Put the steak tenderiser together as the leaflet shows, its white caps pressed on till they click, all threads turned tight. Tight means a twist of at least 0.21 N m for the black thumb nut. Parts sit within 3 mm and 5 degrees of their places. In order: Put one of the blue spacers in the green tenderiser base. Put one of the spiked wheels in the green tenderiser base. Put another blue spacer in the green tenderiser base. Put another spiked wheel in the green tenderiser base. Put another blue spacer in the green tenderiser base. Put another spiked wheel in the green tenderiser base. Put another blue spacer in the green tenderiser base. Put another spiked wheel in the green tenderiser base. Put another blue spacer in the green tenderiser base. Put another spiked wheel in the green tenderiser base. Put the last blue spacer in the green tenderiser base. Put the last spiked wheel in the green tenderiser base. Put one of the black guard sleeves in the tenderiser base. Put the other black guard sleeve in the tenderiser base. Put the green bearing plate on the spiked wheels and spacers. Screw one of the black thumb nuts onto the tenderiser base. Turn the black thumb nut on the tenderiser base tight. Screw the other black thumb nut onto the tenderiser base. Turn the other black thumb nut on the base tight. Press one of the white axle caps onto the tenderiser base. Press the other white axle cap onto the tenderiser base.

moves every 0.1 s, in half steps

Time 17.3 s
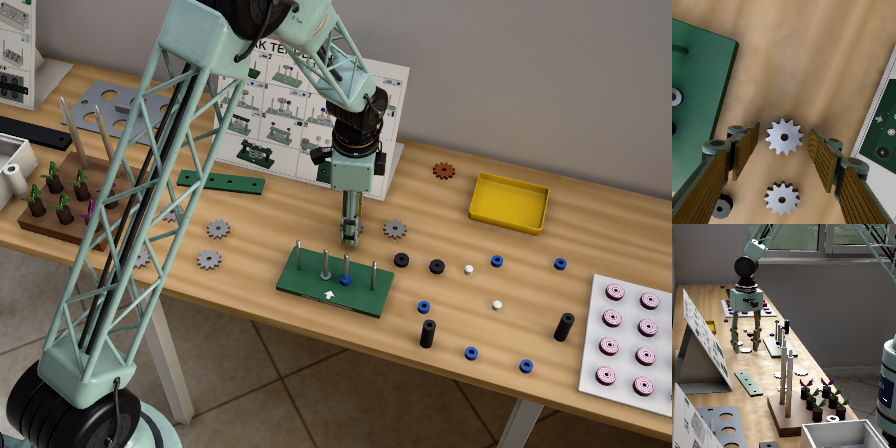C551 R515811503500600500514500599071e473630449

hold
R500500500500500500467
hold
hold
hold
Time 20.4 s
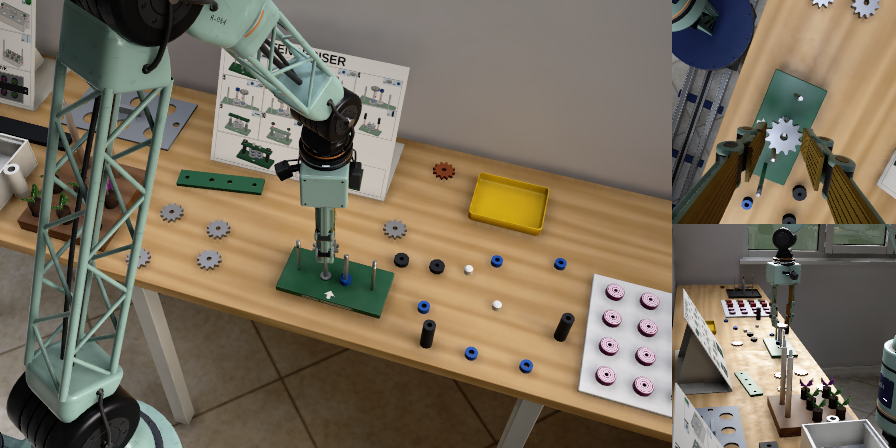C551 R501784469500600500507500600050e452606415

R500532500
R500542500
R500552500
R500560500
R500560500
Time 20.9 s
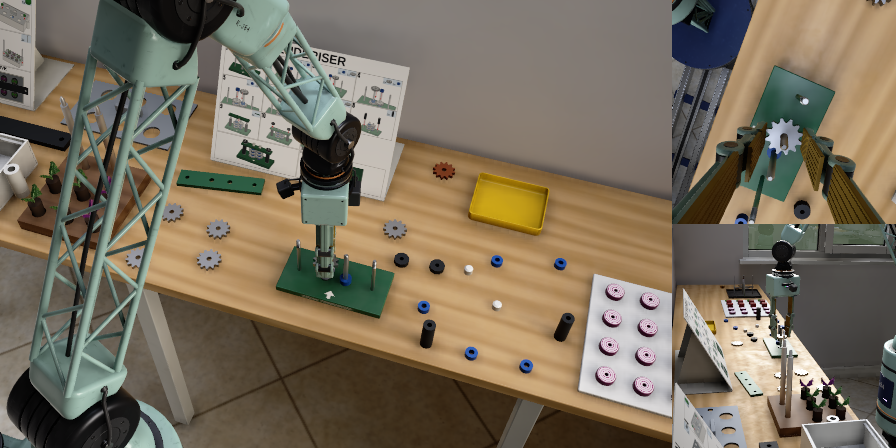C551 R501797469500600500507500600050e459610423

R500554500
R500542500
R500528500
R498512499
R498504499
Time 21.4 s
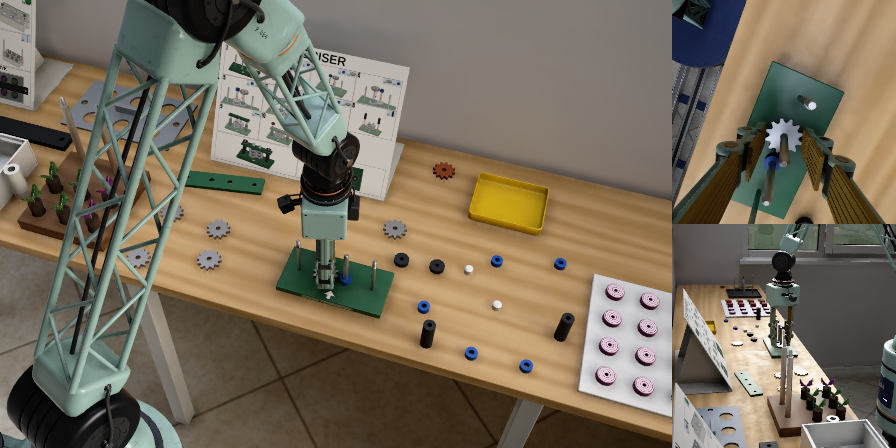C551 R501805469500600500507500600050e465615429

hold
R500500500
R500500500500500500513
hold
hold
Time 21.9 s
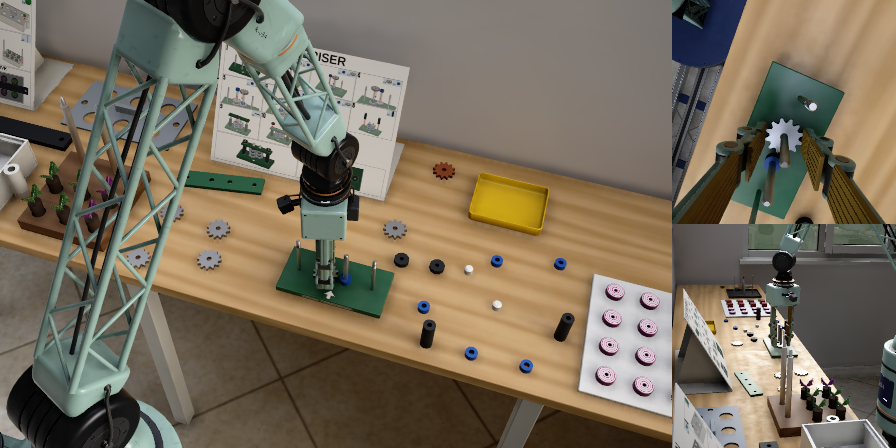C551 R501805469500600500507500600054e465615429

hold
hold
hold
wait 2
R500466500
R500430500
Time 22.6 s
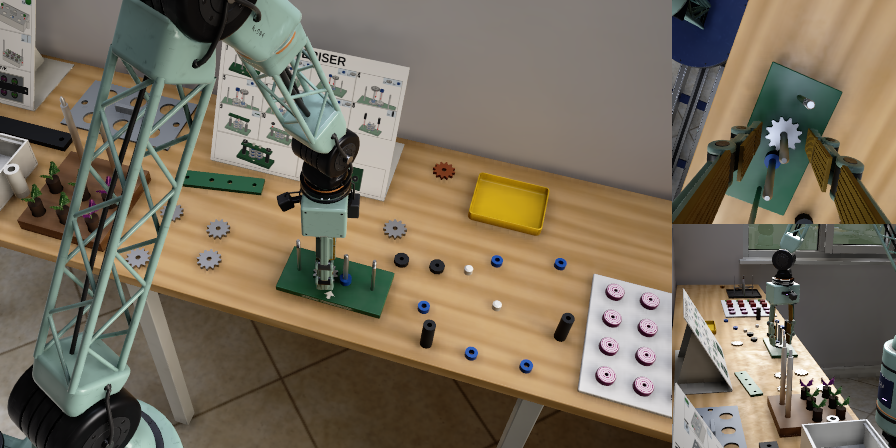C551 R501801469500600500507500600063e464614428

R498400499
R502396501
R503390500499502502500
R508392496
R535412490499506502500
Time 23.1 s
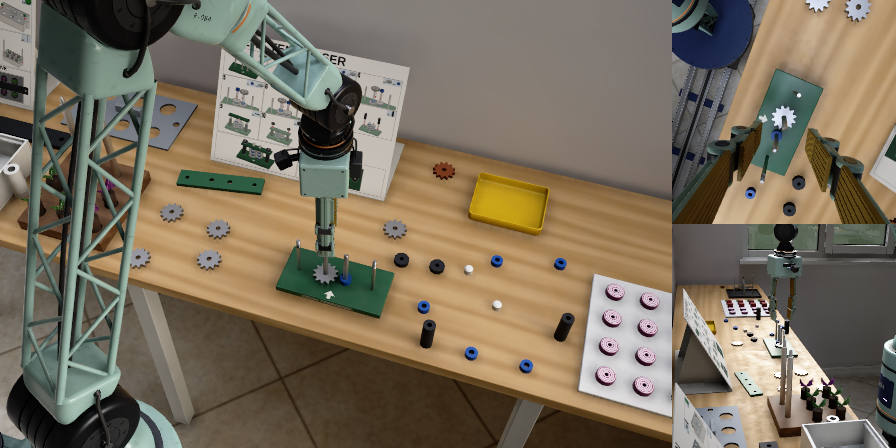C551 R502774468501600501508499600063e448603410

R561440481499510502500
R586484473497512503500
R595522468499514502500
R601546467498514499500
R598550465497514497500
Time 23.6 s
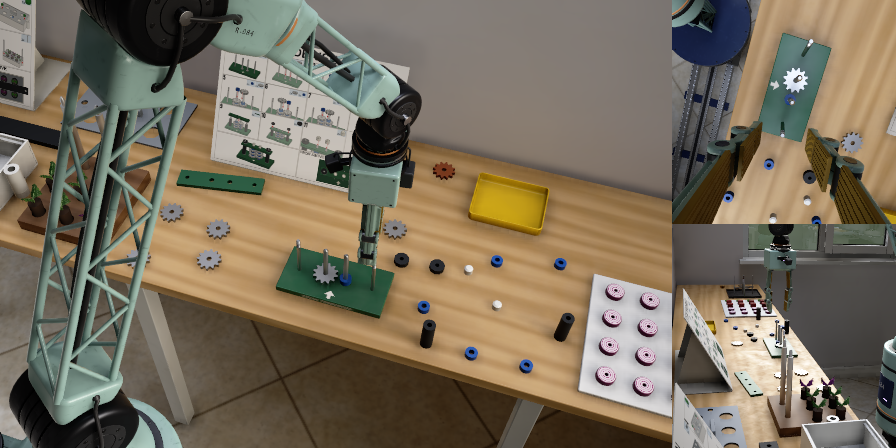C551 R524774461499600501519499598063e458605408

R598550468498516496500
R597554466498516496500
R590560468498514496500
R580570473498512496500
R559576479500508494500
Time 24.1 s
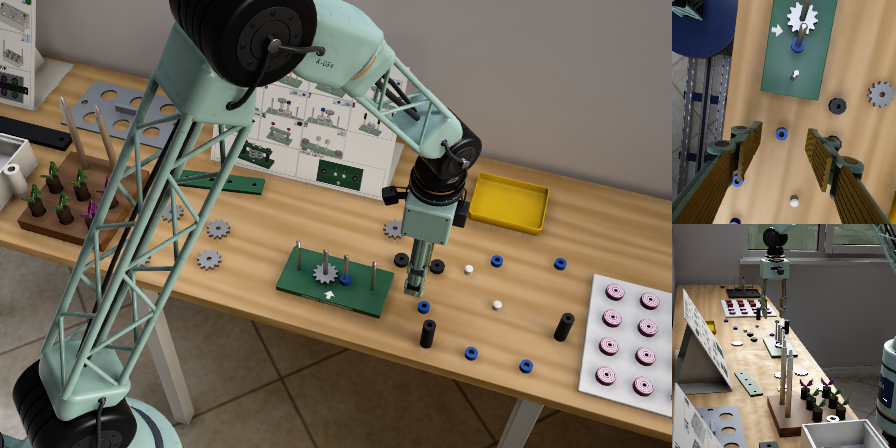C551 R546789453498600501531500595063e479615411

R537576484500506494500
R519566493
R508552496
R501528498
hold
